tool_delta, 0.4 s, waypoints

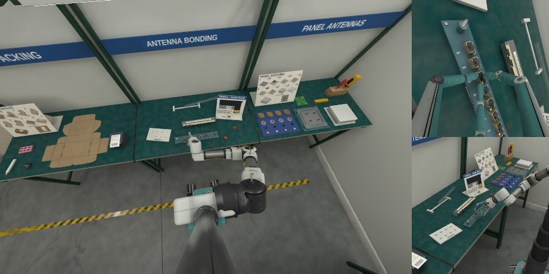R -138 1116 502, -23 78 58, 66 -32 68, 15, tips 0 -14 199, 12 7 199, -12 7 199. Base. Camera 1160, 0 91 41, 100 0 0

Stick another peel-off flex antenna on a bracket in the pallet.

R495496508500500500500t500500500i500500500m500500500
